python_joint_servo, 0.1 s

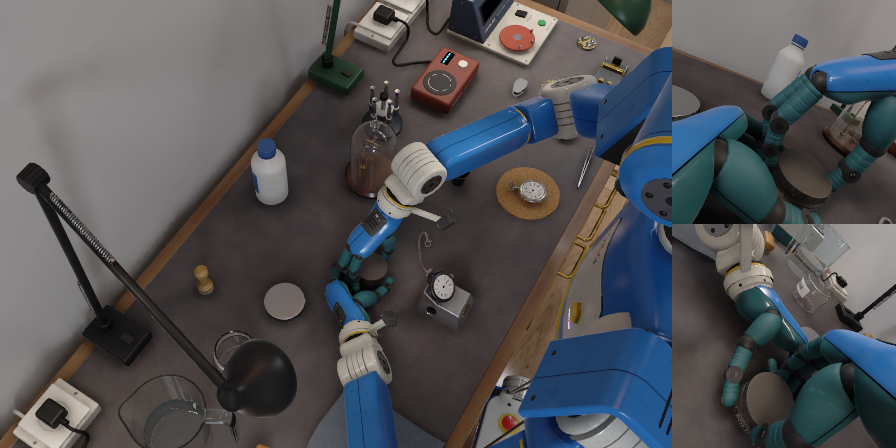R joints 20 43 -40 115 47 -61 -1, 468 -92 31, 0 0 -100, 60 80 0, 49, tips 17 12 125, 23 77 125, 6 74 125. L joints 36 36 -77 90 75 8 50, 470 -87 11, -18 -92 -35, -98 20 0, 50, tips 16 -3 124, 15 -91 125, 6 -44 76. Torso joints 607. Camera 270 595 1309, 19 -50 -85, -94 -34 -1
right.servo_j([0.355, 0.757, -0.700, 2.007, 0.815, -1.057, -0.014])
right.gripper.move(0.049)
right.move_thumb(0.017, 0.012, 0.125)
right.move_index(0.023, 0.077, 0.125)
right.move_middle(0.006, 0.074, 0.125)
left.servo_j([0.621, 0.631, -1.350, 1.566, 1.300, 0.144, 0.872])
left.gripper.move(0.050)
left.move_thumb(0.016, -0.003, 0.124)
left.move_index(0.015, -0.091, 0.125)
left.move_middle(0.006, -0.044, 0.076)
torso.move(0.607)

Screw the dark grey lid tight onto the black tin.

right.servo_j([0.357, 0.753, -0.701, 2.005, 0.812, -1.056, -0.011])
right.gripper.move(0.034)
right.move_thumb(0.019, 0.044, 0.118)
right.move_index(0.022, 0.064, 0.123)
right.move_middle(0.006, 0.066, 0.123)
left.servo_j([0.613, 0.624, -1.339, 1.568, 1.303, 0.134, 0.858])
left.gripper.move(0.048)
left.move_thumb(0.015, -0.004, 0.124)
left.move_index(0.015, -0.090, 0.125)
left.move_middle(0.006, -0.044, 0.077)
